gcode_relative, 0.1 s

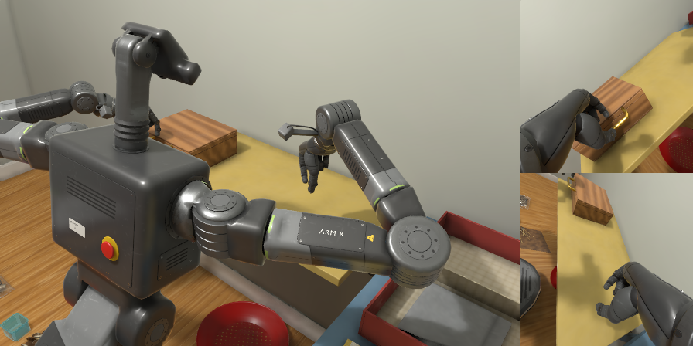R 381 -220 163, -6 -6 -100, 67 74 -9, 17, tips 15 24 124, 15 70 125, 7 43 74, -10 40 66, -21 39 59. L 375 319 117, 30 -19 -94, -89 31 -35, 13, tips 15 -27 124, 15 -67 126, 7 -43 73, -10 -40 65, -22 -38 59. Base. Camera -426 -638 733, 70 49 -52, 59 -81 3

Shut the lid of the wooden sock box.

T1 G91 G1 X0.0 Y0.0 Z0.0 A0.0 B0.0 C0.0 S17.2
T2 G91 G1 X-4.3 Y0.8 Z16.0 A0.0 B0.0 C0.0 S13.0
